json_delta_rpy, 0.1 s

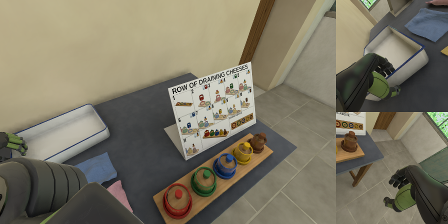R 466 -267 161, 1 1 -100, 100 8 1, 35, tips 15 22 124, 21 72 125, 4 72 125, -13 72 121, -27 75 109. L 3 711 41, 16 -7 -98, -90 40 -18, 36, tips 15 -21 124, 21 -72 125, 4 -72 125, -12 -73 121, -27 -75 109. Base. Head 35 44. Camera 86 49 580, 59 41 -70, 57 -82 0

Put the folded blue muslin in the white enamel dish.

{"right": {"position": {"x": -2.6, "y": 5.3, "z": 0.0}, "grip": 0.38}, "left": {"position": {"x": -0.3, "y": -0.2, "z": 12.1}, "rotation": {"roll": 0.0, "pitch": 0.0, "yaw": 0.3}}}
